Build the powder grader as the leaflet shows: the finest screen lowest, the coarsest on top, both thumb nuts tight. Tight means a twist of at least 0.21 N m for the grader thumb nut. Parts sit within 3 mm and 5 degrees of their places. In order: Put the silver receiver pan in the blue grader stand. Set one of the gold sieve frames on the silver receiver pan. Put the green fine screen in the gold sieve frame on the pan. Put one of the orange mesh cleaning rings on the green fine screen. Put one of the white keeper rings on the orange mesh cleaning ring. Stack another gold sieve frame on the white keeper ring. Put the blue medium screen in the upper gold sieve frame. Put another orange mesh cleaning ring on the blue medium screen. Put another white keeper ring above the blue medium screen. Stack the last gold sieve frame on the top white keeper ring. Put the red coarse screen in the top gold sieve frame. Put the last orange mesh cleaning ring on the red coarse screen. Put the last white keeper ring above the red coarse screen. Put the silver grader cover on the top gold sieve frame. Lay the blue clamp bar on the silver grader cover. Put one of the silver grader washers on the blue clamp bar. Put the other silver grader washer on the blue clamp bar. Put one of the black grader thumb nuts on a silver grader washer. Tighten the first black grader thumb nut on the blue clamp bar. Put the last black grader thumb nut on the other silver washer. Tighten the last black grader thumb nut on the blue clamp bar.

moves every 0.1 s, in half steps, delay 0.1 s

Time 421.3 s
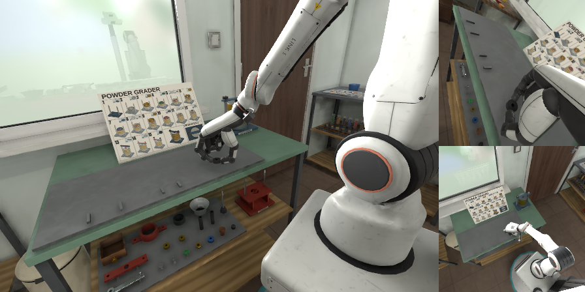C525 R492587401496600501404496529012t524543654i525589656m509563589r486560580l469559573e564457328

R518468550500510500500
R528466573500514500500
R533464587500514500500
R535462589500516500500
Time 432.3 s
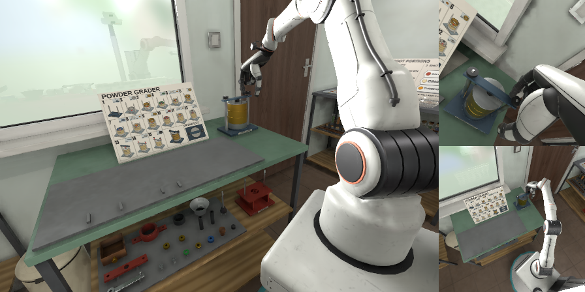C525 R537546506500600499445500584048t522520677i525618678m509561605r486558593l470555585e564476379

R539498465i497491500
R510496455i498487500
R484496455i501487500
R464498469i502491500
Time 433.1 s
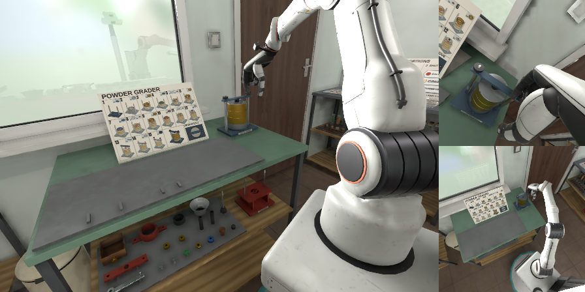C525 R537546499500600500447500585042t522520677i521606677m509561605r486558593l470555585e564471372

R515498539i499511501
R515498537i497513500
R509498531i497511500
R501500512i497503499
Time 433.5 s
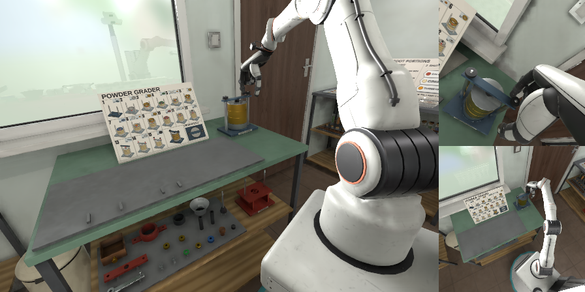C525 R536546507500600500446500584047t521520676i523615679m509561605r486558593l470555585e564477380

Ri499498500
Ri500496500
R500496498i501496500
hold
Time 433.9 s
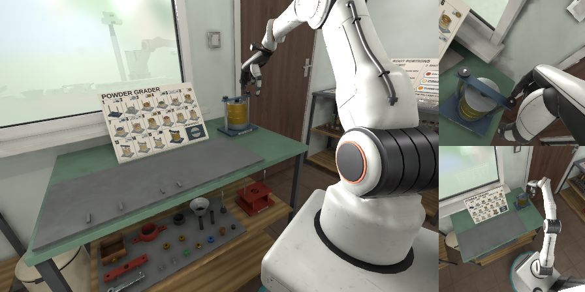C525 R537546509500600500447500585047t521520676i521615678m509561605r486558593l470555585e564478381

R502496496
R507498489
R513496483
R527496486
R539498491i500496500
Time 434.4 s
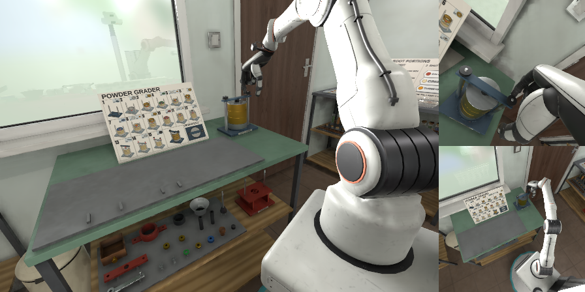C525 R538546508500600500447500585048t521520676i521617678m509561605r486558593l470555585e564477380

R542498481i500491500
R531498464i501488500
R508496454i502487500
R484496455i502489500
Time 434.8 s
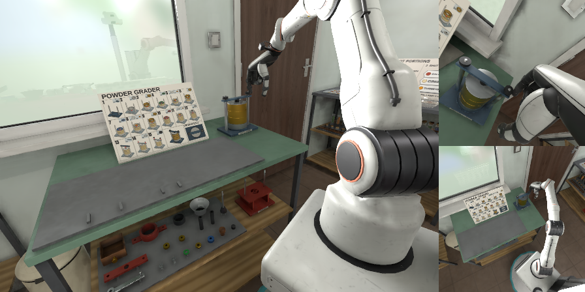C525 R545546504500600501447499585048t521520676i520617678m509561605r486558593l470555585e567474376

R464498471
R459498491i500503500
R463500511i500506500
R474498526
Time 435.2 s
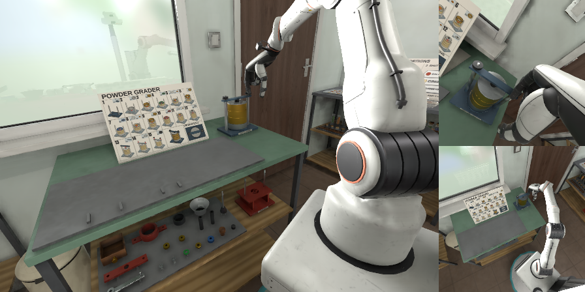C525 R539546498500600500447499585043t521520676i522608678m509561605r486558593l470555585e565470371

R493498538i499509501
R513500541i498510501
R536498531i497511500
R553498514
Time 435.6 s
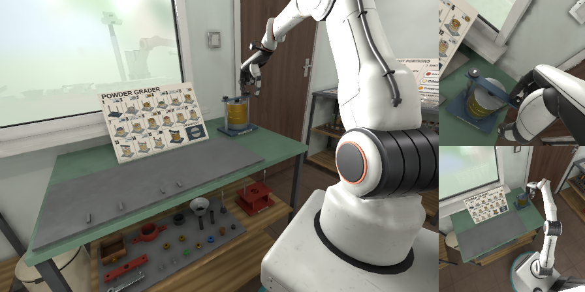C525 R535546505500600499446500584045t522520677i524612679m509561605r486558593l470555585e563475378

R549498488i497497499
R535498469i499492500
R512496457i500490500
R490496455i502489501
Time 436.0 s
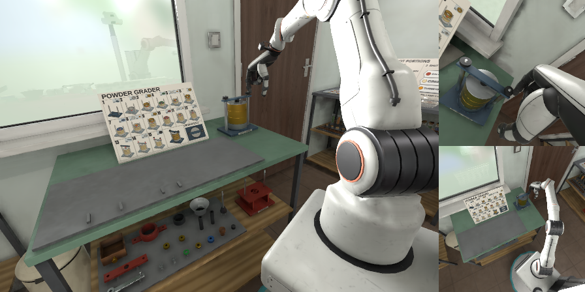C525 R545546505500600500447500585050t521520676i518622677m509561605r486558593l470555585e567474377

R469498465i503491500
R453498482i503495500
R457498507
R472498526i501503501
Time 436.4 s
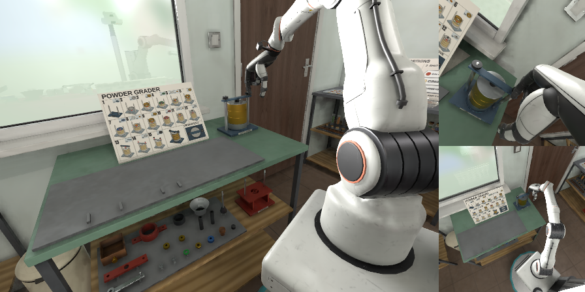C525 R540546498500600500447499585044t521520676i521609677m509561605r486558593l470555585e565470371

R491500535i500508501
R507500541i499511501
R507500537i497512501
R504500530502500498500t500501499i496505495
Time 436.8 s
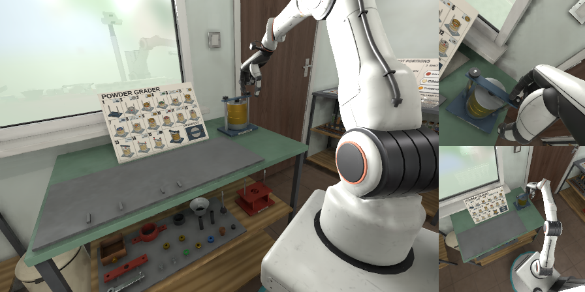C525 R535546504499600499446500584043t522520677i525607678m509561605r486558593l470555585e563475378

R501498516502494500500t500505492i498501500
R501496508502488500500t501510483i500502501
R503496506502486500500t501508483
R500498506502484502500t500502491
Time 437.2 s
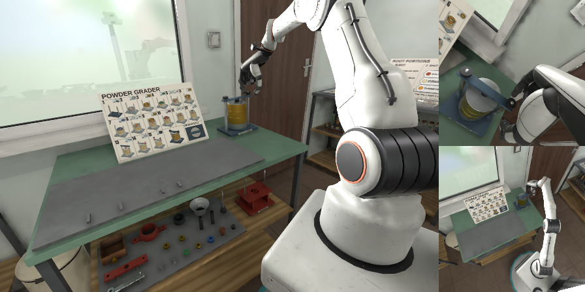C525 R536546509500600500442500581040t522527668i521616678m509561605r486558593l470555585e564480383

R498498504500484502500t501505494
R498498502500484500500t501508496i500499500
R498498502500484500500t501510496i500495500m500500498r500500499l500501498
R498498502500484500500t500499499i500495497m500501500r500499501l500501500
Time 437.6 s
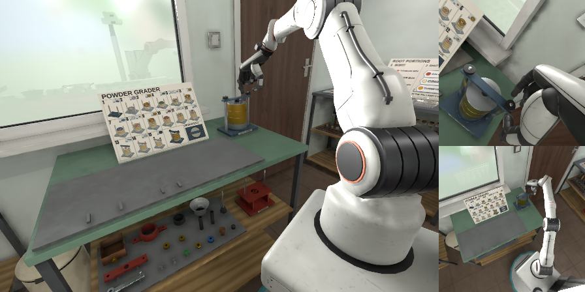C525 R536546511500600501432500574032t524535656i521616678m509561605r486558593l470555585e565484387

R498506504500484502500i501491486m500500501
R498512504500484502500i502489479r500500501
R498516502500484500500i502491483
R498514502500484500500i502492493
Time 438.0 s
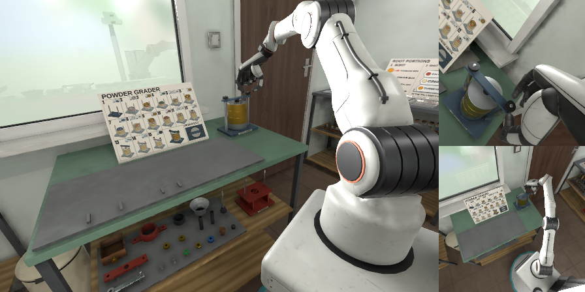C525 R535548512500600501424500565026t524535655i522603664m509562606r486557594l470556585e565489392

R498514502500484500500i501497499
R500514502500486500500t500501500i500497500
R500506500500492502500t500502500
Ri500499500
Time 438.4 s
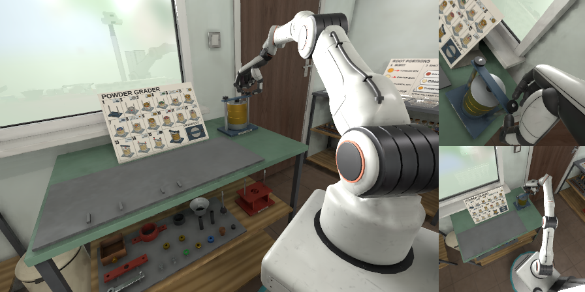C525 R534551513500600501416500555023t523534655i524596657m509561606r486557594l470556585e566495397

R500498498500500500500t500504499i500498499m500500499r500500499l500500499
Rt501502500i500499500m500501500r499500500l500499500
Rt500502500i500498500m500500499r500500499l501500499
Ri500501500m500500501r500500501l501500500
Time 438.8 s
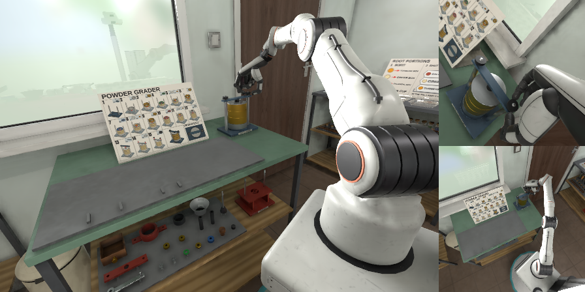C525 R534552514500600501416500554019t524538654i524595656m509562605r486557593l469556584e566496397

Ri500501500
R500496498
hold
R500496498
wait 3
R500498498
R500498500t501502500i500497500
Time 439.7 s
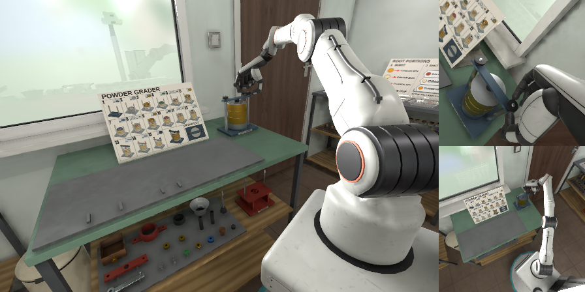C525 R534551514500600501416500554018t524538654i524595656m509562606r486557594l470556585e566497398

R500498500t501504500i501495500
Rt501504500
Rt500503500i500495500
Rt500497500i500499500
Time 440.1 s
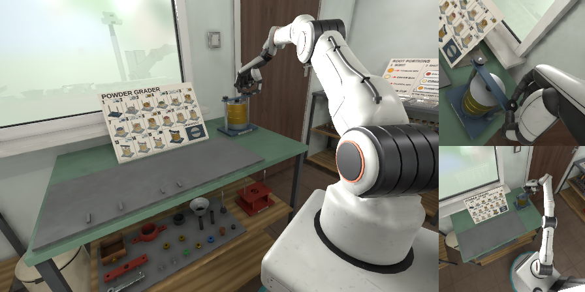C525 R534551514500600501416500554013t524542655i525590657m509562606r486557594l470556585e566497398

Rt500503498i501495498m500500498r500500498l500500499
Rt501510496i502489495m500499495r500500496l500500496
Rt502516494i503484492r500500496l501500496
Rm500500495r500500496l501501496
Rt502515495i503484493m500500495r500500496l501501496
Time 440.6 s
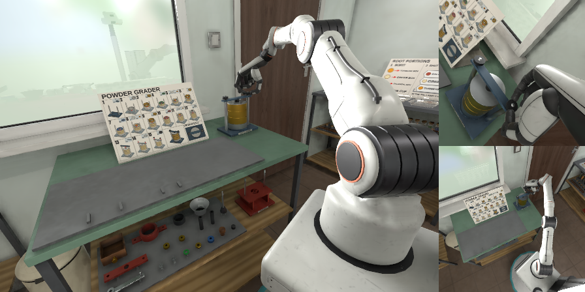C525 R534551514500600501416500554009t524544653i525588655m509561601r486557590l470556581e566498398

Rm500500495r500500496
Rm500500496r500501496l500501497
Rm500500496r500501496l500501497
Rm500500496r500501496l500501497
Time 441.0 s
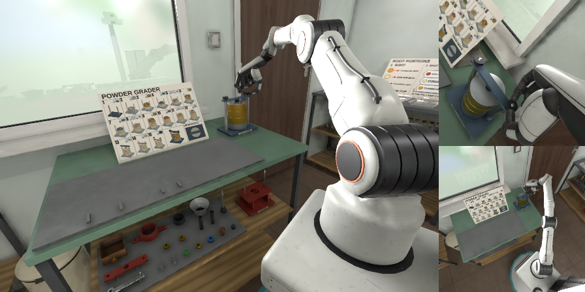C525 R534551514500600501416500554009t525544654i526588656m509561595r486557585l470558576e566498398

hold
R500496496500504500500m500501497r499501497l500501498
R500496496500522500500
R500496496500542500500m500502498r499502498l500501498
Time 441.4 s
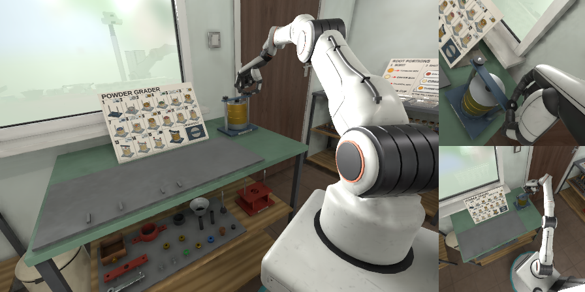C525 R534551514500600500418500557009t525544654i526588656m509562591r486558581l469559573e566497398

R500496496500550500500
R500496496502552500500
R500494496502554498500m500501500r500502499
R500494496502554498500
